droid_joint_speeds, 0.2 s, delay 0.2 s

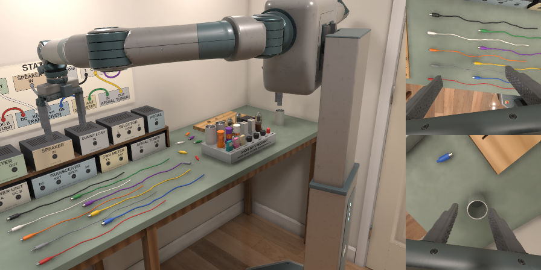R joints 45 94 -84 100 85 -51 -22, 339 -661 960, 0 1 -100, 50 -86 -1, 62. L joints 92 58 -98 78 -88 83 -160, 653 500 1143, 0 0 -100, 0 -100 0, 128. Torso joints 921. Base. Camera -340 1255 1577, 49 -79 -37, -86 -51 -3

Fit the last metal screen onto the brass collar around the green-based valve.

[-0.01, 0.00, 0.00, 0.00, 0.00, 0.01, 0.00, 0.52, 0.00, 0.00, 0.00, 0.00, 0.00, 0.00, 0.00, 0.00, 0.000, 0.000, 0.000, 0.00]
